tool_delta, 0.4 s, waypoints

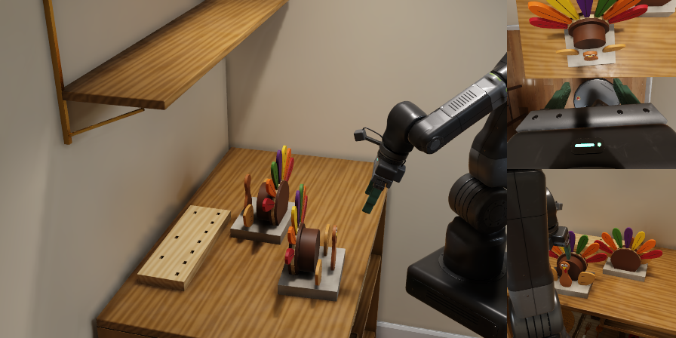R 270 804 1469, -33 94 7, 22 0 98, 82. Base. Camera 1046, -1 44 90, 100 2 0

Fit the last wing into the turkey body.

done
